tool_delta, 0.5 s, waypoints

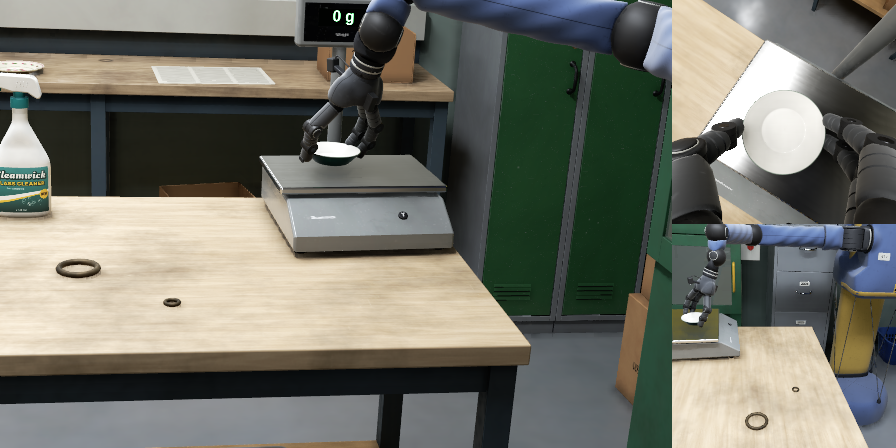R 24 522 2063, -27 91 32, 75 -1 66, 100, tips 0 -62 177, 15 60 178, -15 61 178. Camera 676, 2 31 95, 100 -6 0

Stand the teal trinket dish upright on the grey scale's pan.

R493502515500500500486t500512500i500490500m500490500
